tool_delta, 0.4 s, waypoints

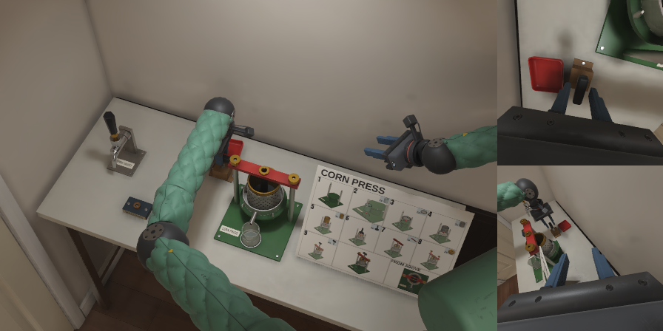R 327 1345 1000, -60 56 57, 69 1 72, 44. L -93 1567 1129, -1 100 0, -35 0 -94, 35. Base. Camera 2482, -1 82 57, 100 1 0

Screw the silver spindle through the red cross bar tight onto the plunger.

R500499500 L501500507500500500497 B500500500
